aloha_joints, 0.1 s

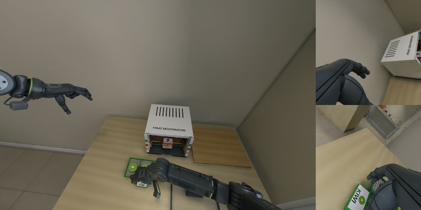R joints 22 21 -70 104 35 -55 -13, 308 76 35, 0 0 -100, 16 99 0, 76, tips 12 -5 104, 20 83 105, 6 83 105, -8 34 55, -18 33 50. L joints 92 83 -79 111 111 -56 -20, 482 297 422, 14 -15 -98, -68 70 -21, 77, tips 13 6 104, 20 -84 105, 5 -84 105, -8 -33 55, -18 -33 50. Torso joints 921. Base. Camera 137 -1 719, 74 -3 -67, -4 -100 0
[1.608, 1.449, -1.370, 1.944, 1.938, -0.972, -0.356, 0.95, 0.013, 0.006, 0.104, 0.020, -0.084, 0.105, 0.005, -0.084, 0.105, -0.008, -0.033, 0.055, -0.018, -0.033, 0.050, 0.382, 0.359, -1.228, 1.808, 0.610, -0.962, -0.227, 0.95, 0.012, -0.005, 0.104, 0.020, 0.083, 0.105, 0.006, 0.083, 0.105, -0.008, 0.034, 0.055, -0.018, 0.033, 0.050, 0.921, 0.000, 0.000, 0.000]

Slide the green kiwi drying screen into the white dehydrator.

[1.608, 1.449, -1.370, 1.944, 1.938, -0.972, -0.356, 0.95, 0.013, 0.006, 0.104, 0.020, -0.084, 0.105, 0.005, -0.084, 0.105, -0.008, -0.034, 0.055, -0.018, -0.033, 0.050, 0.372, 0.352, -1.238, 1.740, 0.615, -0.903, -0.261, 0.94, 0.012, -0.005, 0.104, 0.020, 0.083, 0.105, 0.006, 0.084, 0.105, -0.008, 0.033, 0.055, -0.018, 0.033, 0.050, 0.921, 0.000, 0.000, 0.000]
